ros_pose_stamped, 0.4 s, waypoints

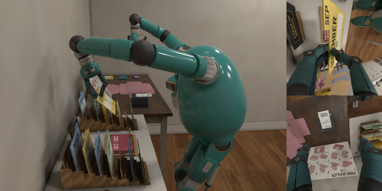R 386 -343 368, 1 0 -100, 0 100 0, 126, tips 0 -75 146, 12 74 147, -12 74 147. L 496 275 275, -36 -4 -93, -92 -12 37, 0, tips 0 -1 142, 12 -14 149, -12 -14 149. Base. Camera 285 1313 576, 2 -96 -28, -100 -3 1
right_pose: {position: {x: 0.3863, y: -0.3431, z: 0.3676}, orientation: {x: -0.001, y: 1.000, z: -0.002, w: 0.003}}
right_gripper: {position: 0.1261}
right_thumb: {thumb_x: 0.0000, thumb_y: -0.0749, thumb_z: 0.1456}
right_index: {index_x: 0.0115, index_y: 0.0736, index_z: 0.1467}
right_middle: {middle_x: -0.0115, middle_y: 0.0736, middle_z: 0.1467}
left_pose: {position: {x: 0.4964, y: 0.2752, z: 0.2749}, orientation: {x: 0.739, y: -0.648, z: -0.125, w: 0.138}}
left_gripper: {position: 0.0000}
left_thumb: {thumb_x: 0.0000, thumb_y: -0.0012, thumb_z: 0.1416}
left_index: {index_x: 0.0115, index_y: -0.0138, index_z: 0.1491}
left_middle: {middle_x: -0.0115, middle_y: -0.0139, middle_z: 0.1493}
base: {forward: 0.0000, left: 0.0000, turn_left: 0.000}

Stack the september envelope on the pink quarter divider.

right_pose: {position: {x: 0.3865, y: -0.3430, z: 0.3675}, orientation: {x: -0.001, y: 1.000, z: -0.002, w: 0.003}}
left_pose: {position: {x: 0.4730, y: 0.2412, z: 0.1179}, orientation: {x: 0.697, y: -0.606, z: -0.254, w: 0.287}}
left_thumb: {thumb_x: 0.0000, thumb_y: -0.0109, thumb_z: 0.1367}
left_index: {index_x: 0.0115, index_y: 0.0017, index_z: 0.1426}
left_middle: {middle_x: -0.0115, middle_y: 0.0007, middle_z: 0.1435}
